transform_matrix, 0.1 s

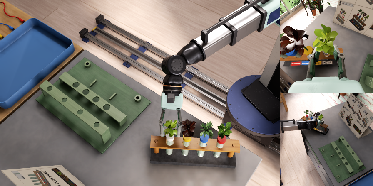R 825 157 164, 49 65 -58, 80 -60 0, 41. Base. Camera 1137 563 1164, -26 -50 -83, -85 53 -5
matrix: 0.347 0.797 0.495 0.825 0.459 -0.604 0.651 0.157 0.818 0.001 -0.576 0.164; gripper: 0.041
base: 0.000 0.000 0.000

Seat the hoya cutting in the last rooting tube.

matrix: 0.351 0.796 0.492 0.806 0.462 -0.605 0.649 0.131 0.815 -0.001 -0.580 0.185
